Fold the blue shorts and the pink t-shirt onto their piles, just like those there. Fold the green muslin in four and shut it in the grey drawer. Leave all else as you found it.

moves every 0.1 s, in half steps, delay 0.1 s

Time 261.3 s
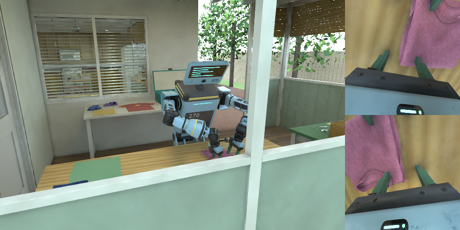C515 R575686617519596521540512409069e494609623 L602686631470595503460485590070e665615689

hold
R498504501504500502495 L498502501502500499495
R497504505504500502489 L498502504503500500489
R496504508504500502500 L499502506
R495502509504500502494 L498500507501500502494
R496504511505500503500 L496502508504500502500
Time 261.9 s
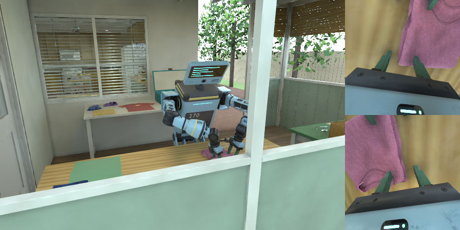C515 R574686618518596523540514410053e494609623 L602686632470595504460483590053e665616689

R496502508505500503494 L497500505504500502494
R496504511507500502500 L497500505504500502500
R495502509507500502493 L498500507504500502495
R496504511 L496500508507500502500
R496502508505500503494 L497500505507500502494
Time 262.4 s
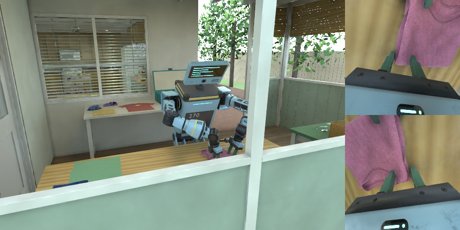C515 R573686619517595526540518410042e494609623 L601686634468594509460478589042e665616689

R495502509508500504500 L497500505505500503500
R496502508508500504494 L497500505505500503494
R498502510509500505500 L498500507507500502500
R498502510508498504494 L497500505504500502494
R496502508507500502500 L497500505501500502500
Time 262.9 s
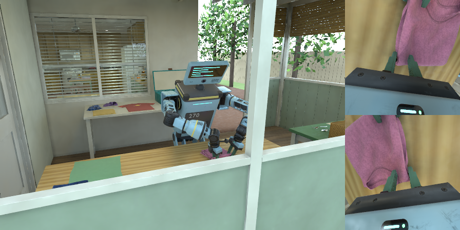C515 R573686621513594533539525412025e495610623 L600686636466593513460473588025e664617689

R498500507504500502490 L498498507501500502490
R498500507501500502490 L498498507500500500490
R497498505500500500492 L498500507500500500492
R497500503500500500493 L498500504500500500492
hold
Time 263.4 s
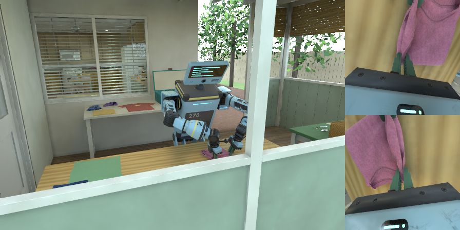C515 R572686623513593534539527412008e495610623 L599685637465593514461472588008e665617690

hold
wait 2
R500492500499500498500 L500496500499500498500
R498484501 L500488503
R498478504496498498500 L498478504496498498500
R497474505494498499500 L498474504496498498500e510476502
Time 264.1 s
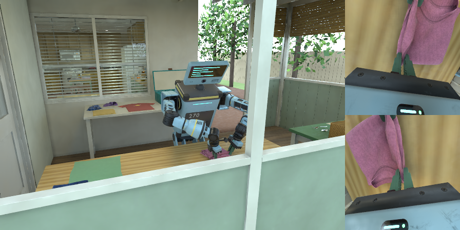C515 R572683623513593533540526412008e493609623 L599683638466593512460474588008e666615690

R497470505496498498500 L497470505496500498500e508478504
R495468507496500498500 L496470508495500497500e509480505
R495468509495500497500 L496468511495500497500
R494470515495500497500 L494470515496500498500
R494464518495500497500 L493464516496500498500
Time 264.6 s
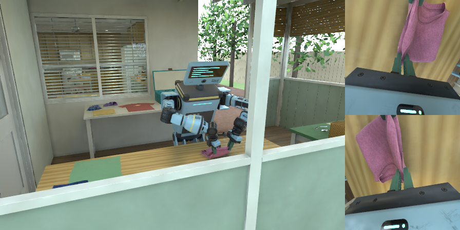C515 R570674626516595528541520411008e489603623 L598674641468595507459479589008e669610692

R492464519496500498500 L492464519495500497500
R492464522496500498500 L492464522493500498500
R491464523493500498500 L492462522493500498500
R491464520493500498500 L492462519495500497500
R492464519495500497500e485468504 L494464518495500497500e505472506
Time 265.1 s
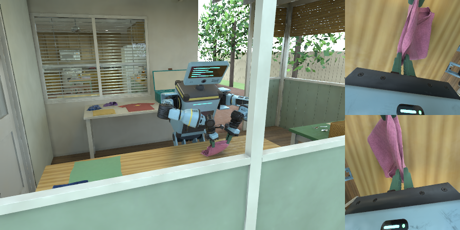C515 R568664632518596523541514410008e483596623 L596664646471596502458486590008e672604694

R495462512496500498500 L495464512496500498500e505472506
R496464508496500498500 L496464508496500498500
R500464503496500498500 L498464501496502498500
R500462497494500499500 L501462494496502498500
R502462493496500498500 L502460490496502498500
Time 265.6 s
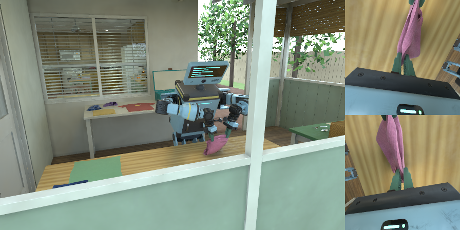C515 R567654634520596518541509409008e481588624 L595654647473596497459491591008e672597695

R502460490496502498500 L504460489496502498500
R504460489496504498500 L504460486496504498500
R505458488496504498500 L506458482496504498500
R504460486496504498500 L508458481496504498500
R504462486496504498500 L506460482496504498500e492474496
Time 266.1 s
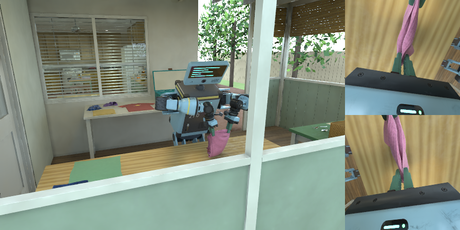C515 R568642631522597514539504408008e480583626 L597642643475597494462495592008e671592695

R503464487496506498500 L505464481496504498500
R504466489496506498500 L506466482496504498500
R504468489497504500500 L507470484496504498500
R504472489497502500500 L506472485497504500500
R504478492497502500500 L504478486
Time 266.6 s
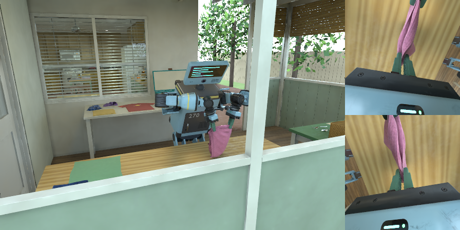C515 R569633628524597510535501406008e480579627 L598633639475597492465499594008e670588694

R502484493497502500500 L502484490499502498500
L501490494
hold
R500500500
hold
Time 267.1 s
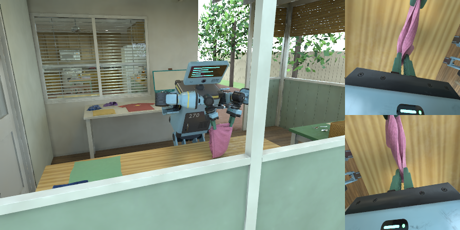C515 R570631627524597508534499406008e480578627 L598631637476597492466500594008e669587694

hold
hold
hold
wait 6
B500498500
B500496500
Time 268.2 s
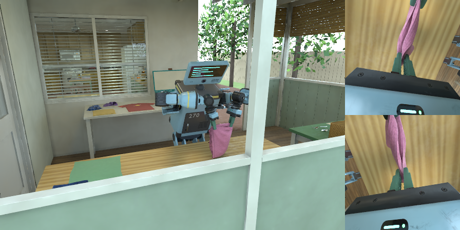C515 R570631627524597508534499406008e480578627 L598631637476597492466500594008e669587694

B501493500
B501491500
B501489500
B501487500
B501485500
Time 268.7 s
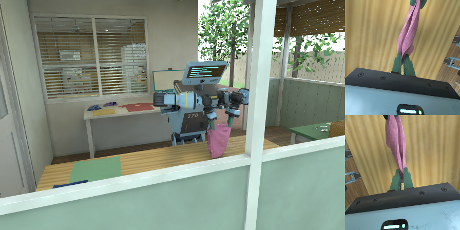C515 R566631625524597508534500406008e475578625 L594631635476597492466500594008e664587691

B502483500
B502480500
B502478500
B502477500
B502475500
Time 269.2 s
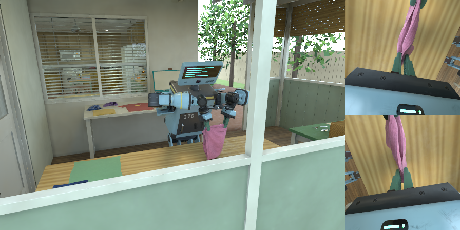C515 R556631620524597508534500406008e465578620 L585631631476597492466500594008e654587687

B503473500
L500500500 B503471499
B503470499
B503469500
B503467500
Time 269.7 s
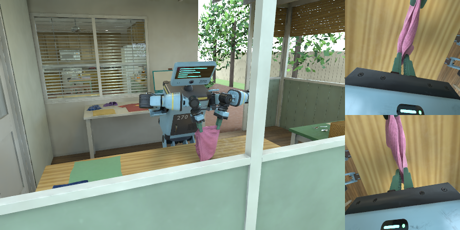C515 R541631613524597508534500406008e450578613 L570631624476597492466500594008e639587679

B503466500
B503465500
B503464500
B503463500
B504462500
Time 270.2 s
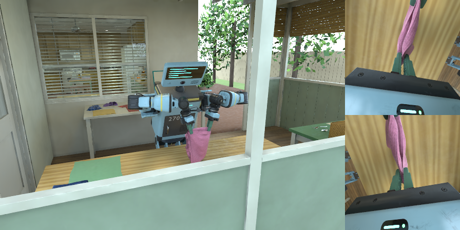C515 R524631605524597508534499406008e432578605 L553631616476597492466500594008e621587671

B504462500
B504461500
B503460499
B503461499
B504460500
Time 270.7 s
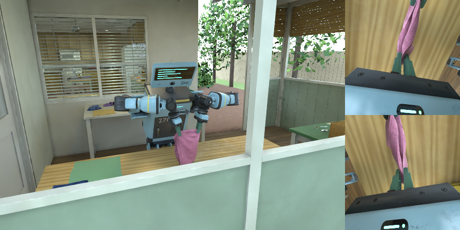C515 R504631596524597508534500406008e412578596 L533631606476597492466500594008e602587662

B504460500
B504460500
B504461500
B503461500
B503462500
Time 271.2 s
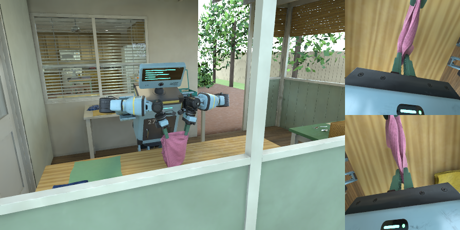C515 R484631586524597508534499406008e392578586 L513631597476597492466500594008e582587652

B504462500
B504463500
B503464499
B503466499
B503467500
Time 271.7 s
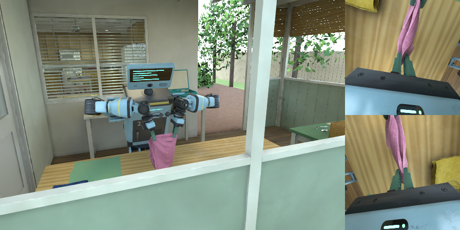C515 R465631578524597508534500406008e374578578 L494631588476597492467500594008e563587643

B503468500
B503469500
B503470500
B502472500
B502474500
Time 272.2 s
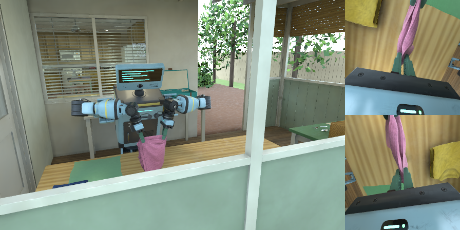C515 R449631570524597508534500406008e358578571 L478631581476597492467500594008e548587636

B502476500
B502478500
B502479500
B502481500
B502483500
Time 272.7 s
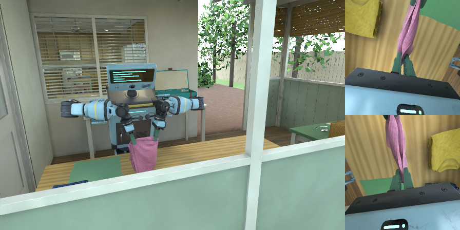C515 R438631565524597508534500406008e347578566 L467631576476597492467500594008e537587631

B501486500
B501488500
B501490500
B501492500
B501495500
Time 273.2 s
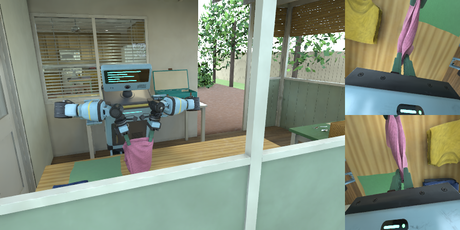C515 R431631562524597508534499406008e341578563 L460631573476597492467500594008e531587629

B500497500
hold
hold
hold
hold
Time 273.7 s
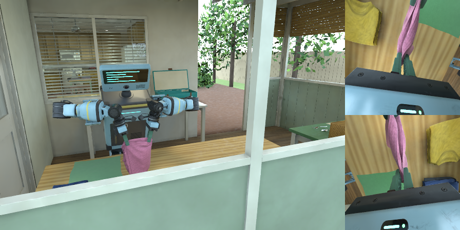C515 R431631562524597508534499406008e341578563 L459631572476597492467500594008e530587628

hold
hold
hold
hold
hold
hold
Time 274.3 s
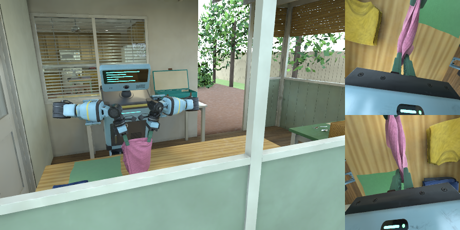C515 R431631562524597508534499406008e341578563 L459631572476597492467500594008e530587628

hold
R504500486 L504500486
R510500471 L510500471
R513502459 L513502459499500498500
R516502450499500498500 L515502452
R517500445 L518500446497500500500
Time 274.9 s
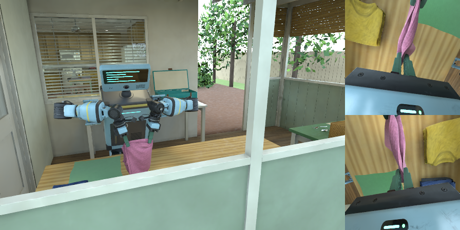C515 R433631555524597508534500406008e344579562 L462631565476597491467500594008e527588625

R518500444497498500500 L518500444
R520500442 L519502441497498500500e476496481
R520500442497500500500 L520502442e475498479
R517500448496500498500 L518500446496500498500e476500481
R514506455 L514504455496500498500
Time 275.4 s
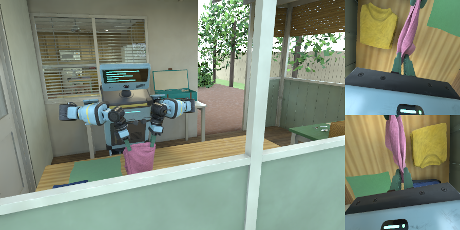C515 R438631539524597507535498406008e352582561 L467632550476597490466502594008e521589619

R513500459 L513498459
R511508466496502498500 L512508464497500500500
R510510468 L512512467496500498500
R510512471496500498500 L510514471
R508516472 L508516472496500498500
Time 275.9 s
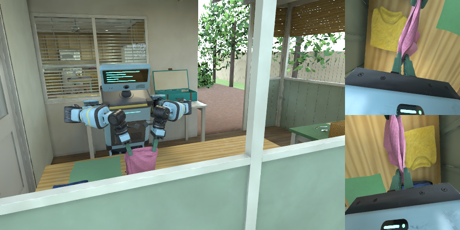C515 R441633529526596504534495406008e358584560 L470633539477597487466505594008e516590615

R508516472496500498500 L510516471
R510518474496500498500 L510518471496500498500
R508518475496500498500 L508518472494498499500
R508518475494500499500 L510518474494498499500
R510518474493500498500 L510518474495500497500
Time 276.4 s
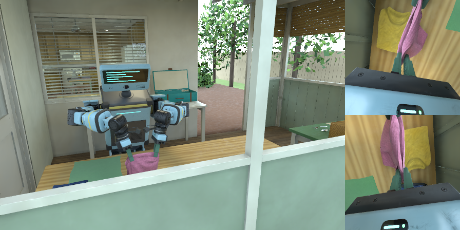C515 R443638522527596501534491407008e363588560 L473638532478596483465508593008e512593613

R510520474495500497500 L510520474495500497500
R510522474495500497500 L510522474493500498500
R511522476493500498500 L508522475493500498500
R509522477493500498500 L508522475492500496500e491504495
R509522477492500496500 L509524477492500496500
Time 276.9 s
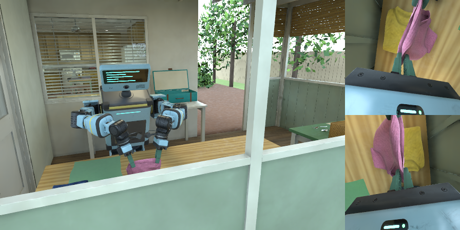C515 R446644515529596496534485407008e367592560 L475644524480596478466515593008e509596610

R508522475492502496500 L509522477493500498500
R507524476493500498500 L508524478493500498500
R508526478493500498500 L508526478492500496500
R509526477492500496500 L509526477492500496500
R509526477490500498500 L507524476492500496500
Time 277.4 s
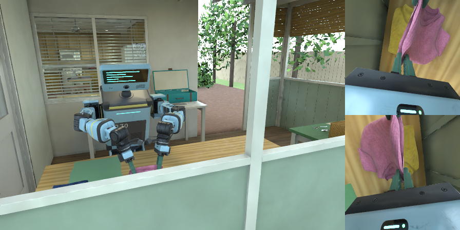C515 R448650508532594489534478408008e370596561 L478651518483594471467522592008e506600609

R508526478490500498500 L508526478492500496500
R506524479492500496500 L509526480490500498500
R508526481492500496500 L508524481492500499500
R509524482493500498500 L506524482493500498500
R507522484493500498500 L504522483492500496500
